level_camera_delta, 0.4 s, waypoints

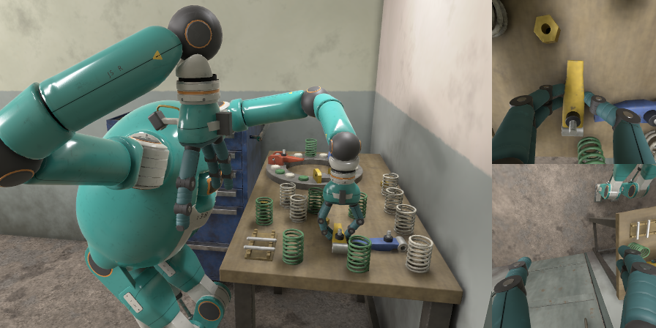R -67 218 504, 0 100 0, 30 0 95, 126, tips 0 -75 146, 12 74 147, -12 74 147. L 233 466 830, 0 100 0, 98 0 -20, 24, tips 0 21 145, 12 -19 146, -12 -21 146. Base. Camera 1287, -1 31 95, 100 2 0

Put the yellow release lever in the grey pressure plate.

R500500500 L500428503500500500485t500467483i500525490m500528488 B500500500
